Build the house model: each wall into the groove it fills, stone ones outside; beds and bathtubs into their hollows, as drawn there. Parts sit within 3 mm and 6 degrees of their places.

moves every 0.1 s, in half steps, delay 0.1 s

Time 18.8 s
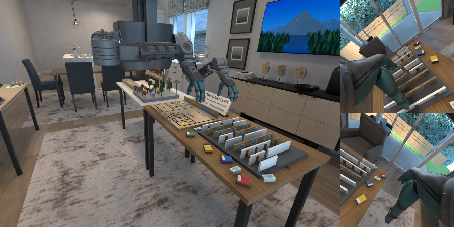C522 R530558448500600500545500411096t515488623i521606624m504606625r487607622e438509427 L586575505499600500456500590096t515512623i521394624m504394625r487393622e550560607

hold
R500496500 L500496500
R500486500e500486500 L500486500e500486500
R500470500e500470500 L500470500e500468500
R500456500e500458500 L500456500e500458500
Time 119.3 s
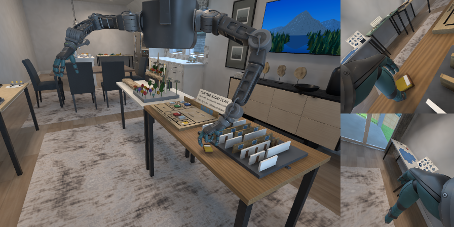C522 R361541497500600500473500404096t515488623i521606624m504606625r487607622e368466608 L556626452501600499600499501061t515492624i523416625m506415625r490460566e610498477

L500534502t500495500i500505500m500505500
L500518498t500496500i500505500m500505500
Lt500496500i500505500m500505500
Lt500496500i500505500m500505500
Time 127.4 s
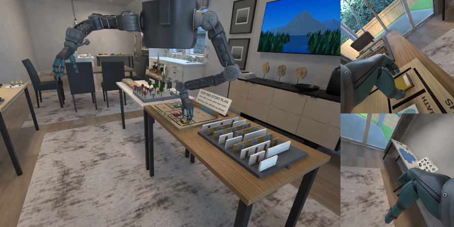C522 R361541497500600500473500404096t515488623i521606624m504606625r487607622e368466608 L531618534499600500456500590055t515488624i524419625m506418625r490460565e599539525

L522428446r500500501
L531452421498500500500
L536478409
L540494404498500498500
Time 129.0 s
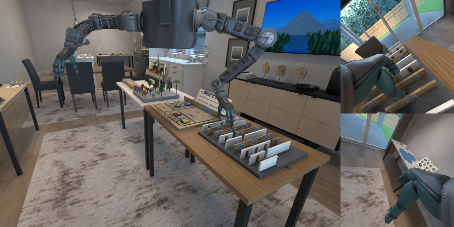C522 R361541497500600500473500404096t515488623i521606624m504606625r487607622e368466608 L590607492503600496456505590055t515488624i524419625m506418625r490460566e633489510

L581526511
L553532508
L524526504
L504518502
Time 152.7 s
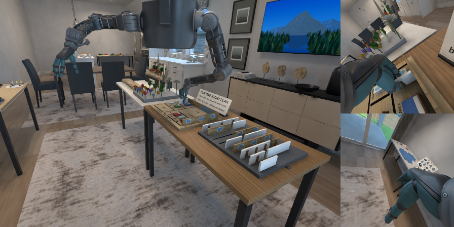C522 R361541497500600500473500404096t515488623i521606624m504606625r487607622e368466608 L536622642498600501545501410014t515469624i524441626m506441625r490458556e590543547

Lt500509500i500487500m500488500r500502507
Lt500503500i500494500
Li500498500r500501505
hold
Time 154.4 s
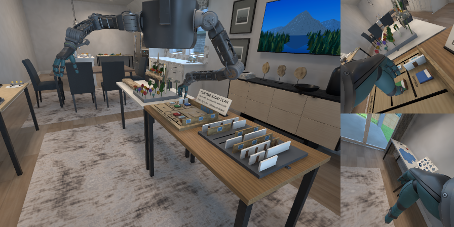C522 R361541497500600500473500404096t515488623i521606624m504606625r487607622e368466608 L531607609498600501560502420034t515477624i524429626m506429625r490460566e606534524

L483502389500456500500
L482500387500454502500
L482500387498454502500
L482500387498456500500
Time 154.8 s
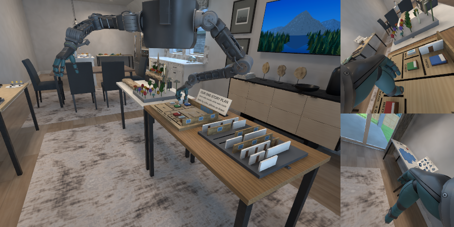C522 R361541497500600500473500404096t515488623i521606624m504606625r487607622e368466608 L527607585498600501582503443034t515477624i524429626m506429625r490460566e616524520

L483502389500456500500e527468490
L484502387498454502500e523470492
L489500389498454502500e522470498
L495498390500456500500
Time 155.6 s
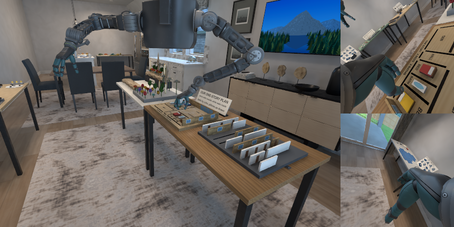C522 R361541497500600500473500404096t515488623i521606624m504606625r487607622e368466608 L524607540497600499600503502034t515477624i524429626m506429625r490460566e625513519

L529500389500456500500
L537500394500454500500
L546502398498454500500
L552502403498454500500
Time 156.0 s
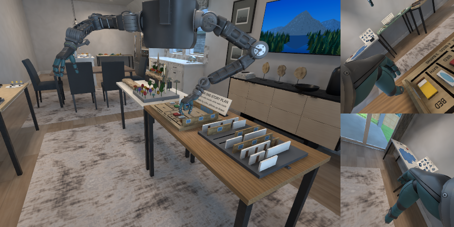C522 R361541497500600500473500404096t515488623i521606624m504606625r487607622e368466608 L531607515497600498592503538034t515477624i524429626m506429625r490460566e629505519

L560500407498454502500
L569500410500456502500e513462489
L575500415500456500500e513460483
L580500421498454500500
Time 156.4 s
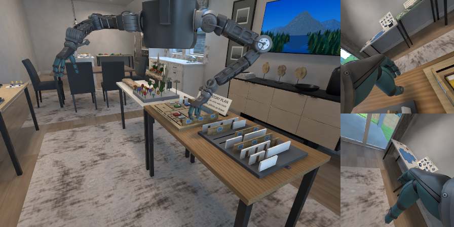C522 R361541498500600500473500404096t515488623i521606624m504606625r487607622e368466608 L545607495498600497575504566034t515477624i524429626m506429625r490460566e632497517

L584500429498454500500
L589500436500454500500
L593500438500454500500
L598502444500454500500
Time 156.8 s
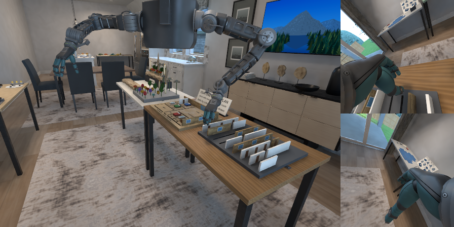C522 R361541497500600500473500404096t515488623i521606624m504606625r487607622e368466608 L561607482499600496552504585034t515477624i524429626m506429625r490460566e634491515

L598502448500456500500
L600500451498456500500
L602500453498454500500
L603502455500454500500
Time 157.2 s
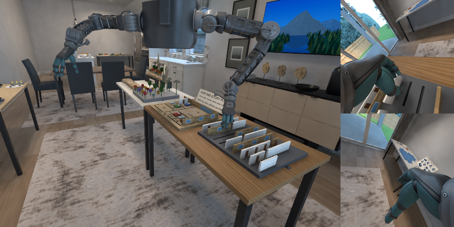C522 R361541497500600500473500404096t515488623i521606624m504606625r487607622e368466608 L586607469500600495518505598034t515477624i524429626m506429625r490460566e635482511

L602502453500454500500
L602500453500456500500
L603500455500456498500
L603500455500460498500
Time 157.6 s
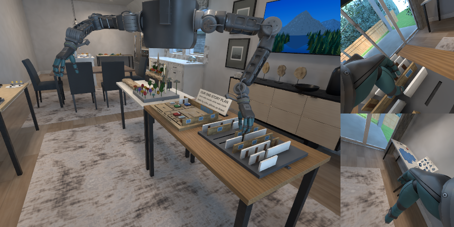C522 R361541497500600500473500404096t515488623i521606624m504606625r487607622e368466608 L605607461501600495488505599034t515477624i524429626m506429625r490460566e635479510

L602500453500464498500
L602500451500472500500
L602502453500478500500
L597510458500486498500
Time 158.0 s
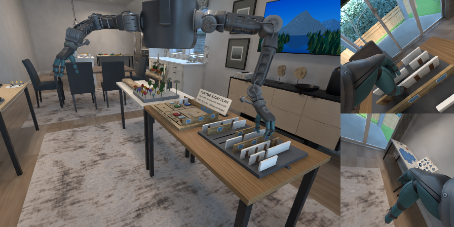C522 R361541497500600500473500404096t515488623i521606624m504606625r487607622e368466608 L630607450502600496461505592034t515477624i524429626m506429625r490460566e635479509

L583522463500492498500
L558530475
L527528490
L508520497
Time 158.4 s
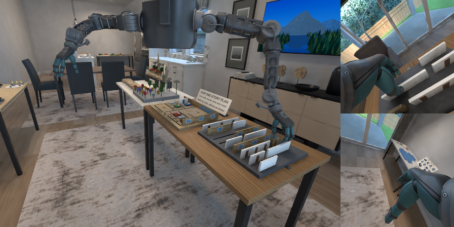C522 R361541497500600500473500404096t515488623i521606624m504606625r487607622e368466608 L645612443503600496456505590034t515477624i524429626m506429625r490460566e634487512

hold
hold
hold
hold
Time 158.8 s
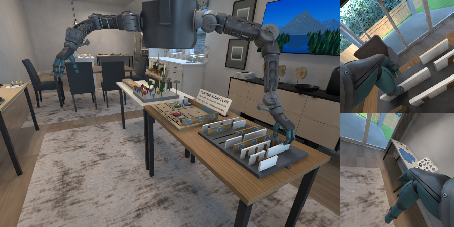C522 R361541497500600500473500404096t515488623i521606624m504606625r487607622e368466608 L645614443503600496456505590034t515477624i524429626m506429625r490460566e634489512

hold
L500520500498498500500t500495500i500506500m500505500
L502538502
L500544502i500506500
L500532500t500496500i500506500m500505500
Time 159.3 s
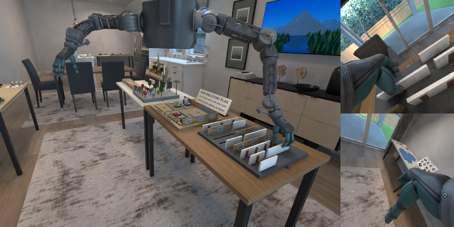C522 R361541498500600500473500404096t515488623i521606624m504606625r487607622e368466608 L645619444503600495456506589025t515473624i524434626m506433625r490460566e633493514

L500518498t500496500i500506500
Lt500496500i500506500m500505500
Lt500496500i500506500m500505500
Lt500496500i500506500m500505500
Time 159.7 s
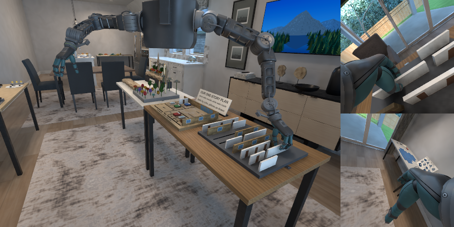C522 R361541497500600500473500404096t515488623i521606624m504606625r487607622e368466608 L645622443503600495456506589014t515469624i524442626m506439625r490460566e631499515

Lt500496500i500507499m500505500
Lt500496500i500506499m500505500
Lt501500500i500502499m500505500
Lm500505500
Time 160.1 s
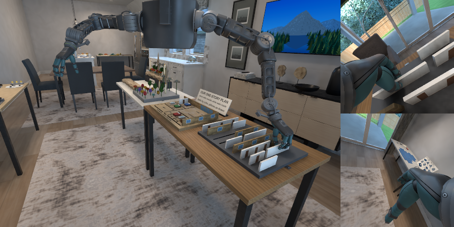C522 R361541497500600500473500404096t515488623i521606624m504606625r487607622e368466608 L645622443503600495456506589006t515466625i524446626m506444625r490460566e631499515

Lt500497500i499502500m501500500
Lt500490498i499504499m500502499r500499499
Lt501483495i498507498m500504497r500500497
Lt501481493i497510496m499508496
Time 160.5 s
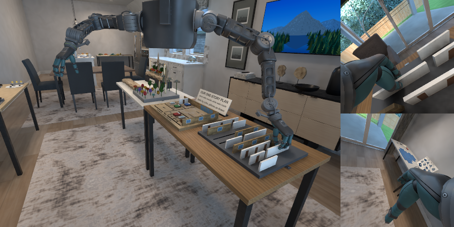C522 R361541497500600500473500404096t515488623i521606624m504606625r487607622e368466608 L645622443503600495456506589004t515465625i524446626m506446625r490460565e631499515

Lr500500497
Li497512496m499509496r500500497
L500496500r500500497
L500482500r500500497
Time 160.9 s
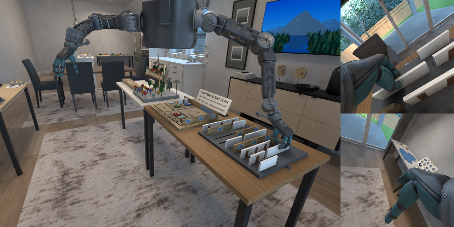C522 R361541497500600500473500404096t515488623i521606624m504606625r487607622e368466608 L645622443503600495456506589003t515464624i523447626m506446625r490460562e631499515

L500462500
L494432502t502481494i498510496r500499497
L484412505
L459414514
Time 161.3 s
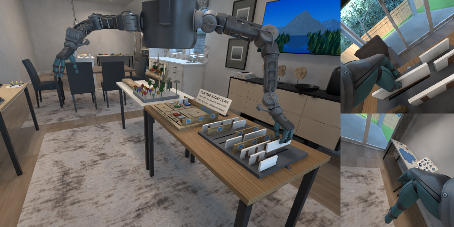C522 R361541498500600500473500404096t515488623i521606624m504606625r487607622e368466608 L645612444504600495455506589003t514465625i523448626m506447625r490459558e634489513

L432430524r500499498
L409460536500504500500
L399484539500508500500
L393498541500512502500r499498499
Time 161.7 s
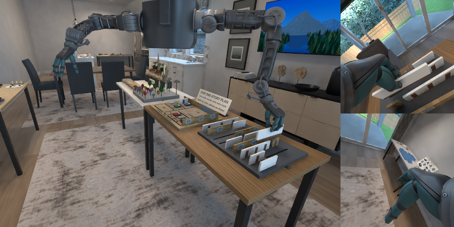C522 R361541497500600500473500404096t515488623i521606624m504606625r487607622e368466608 L630599449504600494457507590003t514465625i523447626m506447625r490458556e634470505

L393500541502514502500
L395500539500518500500
L395498539500520500500
L395500539500522500500
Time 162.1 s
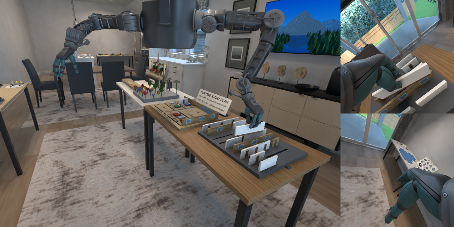C522 R361541497500600500473500404096t515488623i521606624m504606625r487607622e368466608 L604599458503600494469506595003t514465625i523447626m506447625r489456555e634474507

L397500539500524500500
L397500539500524502500
L397498541500524502500
L397500541500524500500
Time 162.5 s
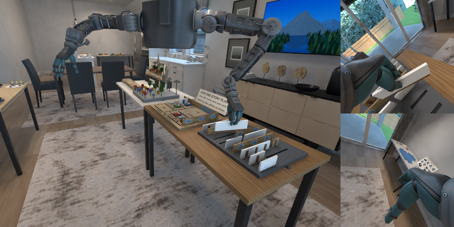C522 R361541497500600500473500404096t515488623i521606624m504606625r487607622e368466608 L582599466502600494486506599003t514465625i523447626m506447625r489456555e635484512

L397500545500522500500
L398500549500522500500
L402498552500524500500e486562527
L407500558500524502500e482558526
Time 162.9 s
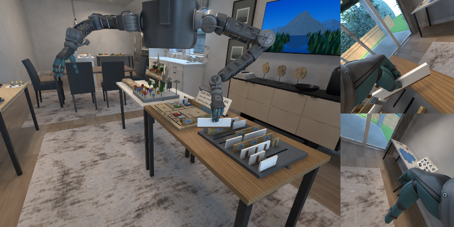C522 R361541497500600500473500404096t515488623i521606624m504606625r487607622e368466608 L560599476501600494504506600003t514465625i523447626m506447625r489456555e632498519

L411500564500524502500
L414500572500522500500
L418500577500522500500
L427500582500524502500
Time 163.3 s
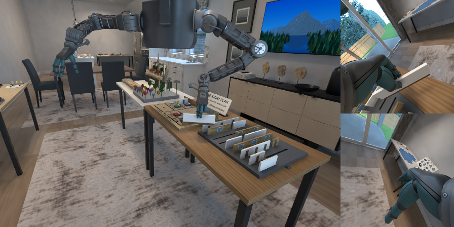C522 R361541497500600500473500404096t515488623i521606624m504606625r487607622e368466608 L543599489500600494518506598003t514465625i523447626m506447625r489456555e629507524

L433500588500524502500
L442500593500524500500
L446502599502524500500e481530534
L456502602502522500500e485522533
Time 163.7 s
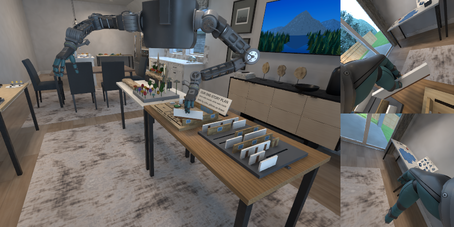C522 R361541497500600500473500404096t515488623i521606624m504606625r487607622e368466608 L527599511498600494538506592003t514465625i523447626m506447625r489456555e623518534

L465500603500522500500e487516535
L473500609500524500500
L481502610500524500500
L487502611502524500500
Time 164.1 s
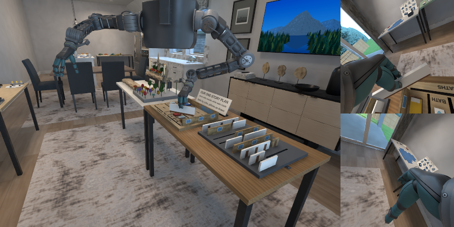C522 R361541497500600500473500404096t515488623i521606624m504606625r487607622e368466608 L521599534498600494553506585003t514465625i523447626m506447625r489456555e620520542

L494502613502524500500
L499500612502522502500
L505500612500522500500
L507500612500524500500e496498524
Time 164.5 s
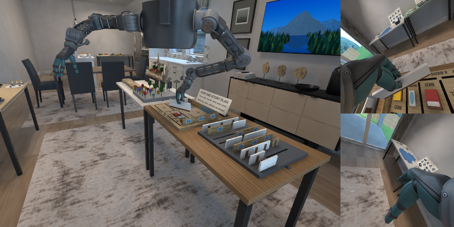C522 R361541497500600500473500404096t515488623i521606624m504606625r487607622e368466608 L520599555496600495565506576003t514465625i523447626m506447625r489456555e620519548

L509502612502524500500e496498520
L511502609502524500500e494498525
L512500613502524500500e490498529
L512500613500524500500
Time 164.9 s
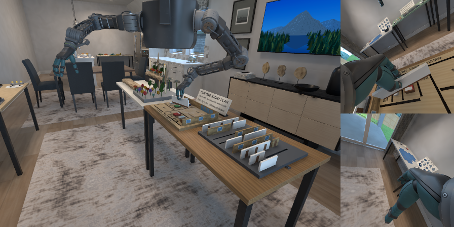C522 R361541497500600500473500404096t515488623i521606624m504606625r487607622e368466608 L522599582495600496579506561003t514465625i523447626m506447625r489456555e618519555

L511500611500522500500
L511502611502520500500
L512500613502518500500
L512500613500514500500
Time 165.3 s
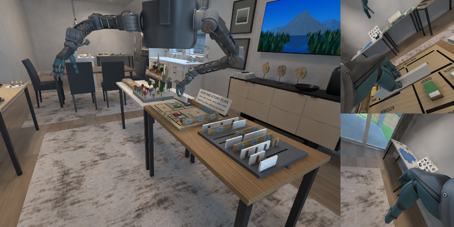C522 R361541497500600500473500404096t515488623i521606624m504606625r487607622e368466608 L525599606495600497587506549003t514465625i523447626m506447625r489456555e614519563

L511500611502512500500
L511506603502508500500
L510512590
L505516558500502498500
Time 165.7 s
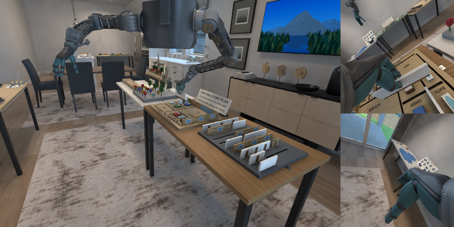C522 R361541497500600500473500404096t515488623i521606624m504606625r487607622e368466608 L526600625494600497590507543003t514465625i523447626m506447625r489456555e609520571

L502518522
L502514500
L502506498502500500500
hold
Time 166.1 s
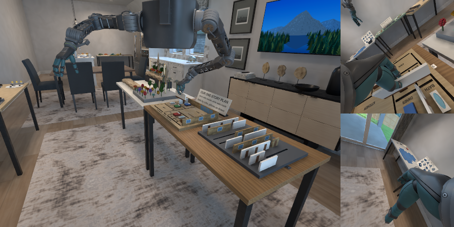C522 R361541497500600500473500404096t515488623i521606624m504606625r487607622e368466608 L527603630495600497590506543003t514465625i523447626m506447625r489456555e604521575

hold
hold
hold
L494502499502496500500
L488506495504492502500
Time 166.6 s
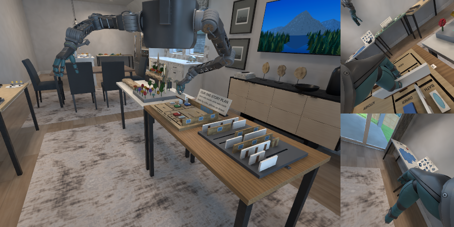C522 R361541497500600500473500404096t515488623i521606624m504606625r487607622e368466608 L527603630495600498590505544003t514465625i523447626m506447625r489456555e604521575

L490510497
L496514498
L500526500
L500540500
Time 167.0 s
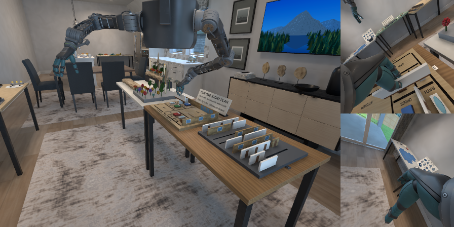C522 R361541497500600500473500404096t515488623i521606624m504606625r487607622e368466608 L525607630494600499589506546003t514465625i523447626m506447625r489456555e602522575

L500546500
L500544502i499509496
L500532500
L500518500
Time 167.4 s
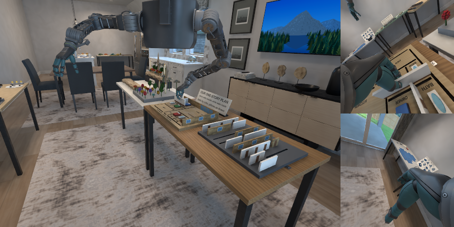C522 R361541497500600500473500404096t515488623i521606624m504606625r487607622e368466608 L525616629494600499589506546003t514465625i525448626m506446625r489456555e598526576

L500508500t503481493i497507497
hold
hold
hold
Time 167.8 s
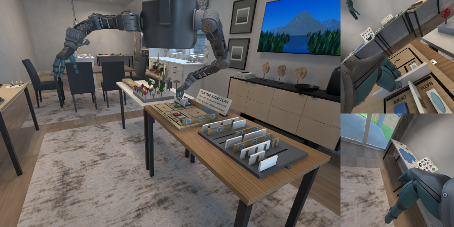C522 R361541497500600500473500404096t515488623i521606624m504606625r487607622e368466608 L525617629494600499589506546003t515464625i524447626m506446625r489456555e597526576

hold
Lt502482494i498509497
hold
hold
L504502502502500500500
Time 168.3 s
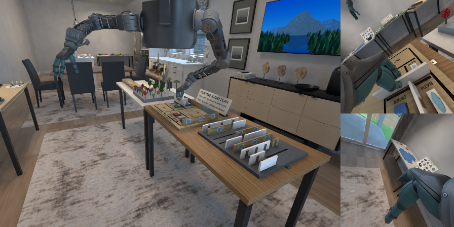C522 R361541497500600500473500404096t515488623i521606624m504606625r487607622e368466608 L525617629494600499589505546003t515465625i525447626m506446625r489456555e597526576

L510504503504502500500
L508508501
L502512500
L498510500
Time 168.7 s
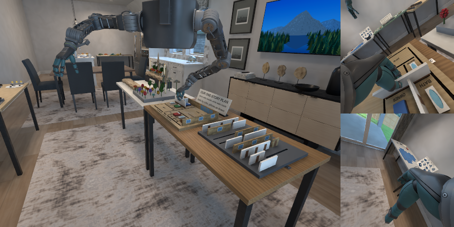C522 R361541497500600500473500404096t515488623i521606624m504606625r487607622e368466608 L527618630495600501589504545003t515465625i525447626m506446625r489456555e598526575

L502508498
L504508498500500498500
L502508498
L498508502496500498500
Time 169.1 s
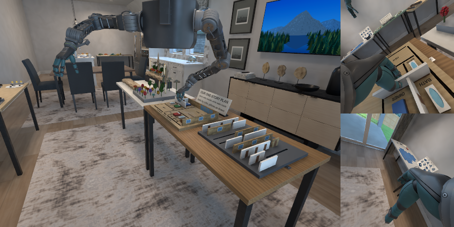C522 R361541497500600500473500404096t515488623i521606624m504606625r487607622e368466608 L527620629495600501589504545003t515465625i525447626m506446625r489456555e597527575

L498510504494500497500
hold
hold
hold
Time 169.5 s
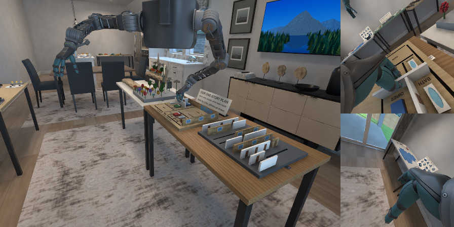C522 R361541497500600500473500404096t515488623i521606624m504606625r487607622e368466608 L526621630497600498589504545003t515465625i525447626m506446625r489456555e595527577

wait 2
Lt501491497i499504498m500504498
Lt499500500i500501500m500501500
Lt500502500i500498500m500498500
Lt500504500i500496500m500496500
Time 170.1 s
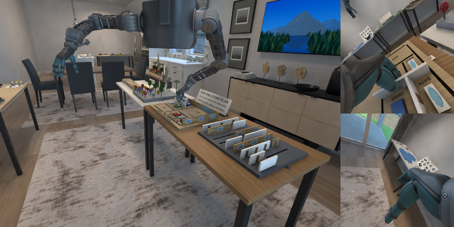C522 R361541497500600500473500404096t515488623i521606624m504606625r487607622e368466608 L527621630497600498589504545005t515466625i525446626m506446626r489456555e595527577

Lt500509499i500488499m500488499r500501503
Lt500515499i499486498m500483499r501503506
Lt500509500i499485500m500487500r501503506
Li499491500r501502507
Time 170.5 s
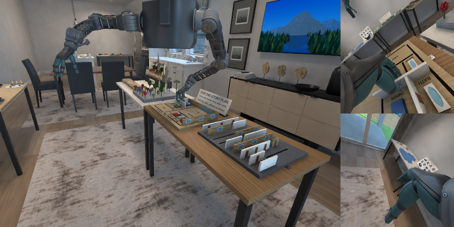C522 R361541497500600500473500404096t515488623i521606624m504606625r487607622e368466608 L527621630497600498589504545023t515474624i525437625m506435625r489458558e595527577

hold
Lr500500504
Lt500499500
Li500501500
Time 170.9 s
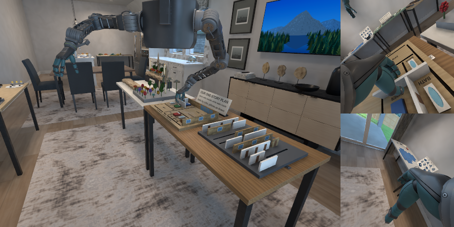C522 R361541497500600500473500404096t515488623i521606624m504606625r487607622e368466608 L527621630497600498589504545035t515478625i524428625m506429625r490460566e595527577

L500488500
L500468500
L499448486
L497434462
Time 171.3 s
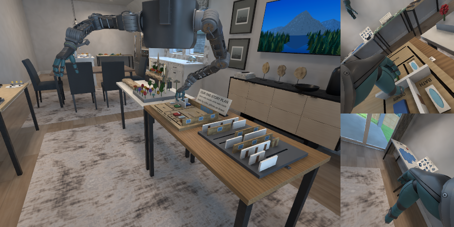C522 R361541498500600500473500404096t515488623i521606624m504606625r487607622e368466608 L526615629497600498589504545034t515478625i524429625m506429625r490460566e599525576

L492444430
L488468405498496500500e548494450
L483490389498492502500
L482498385498488502500
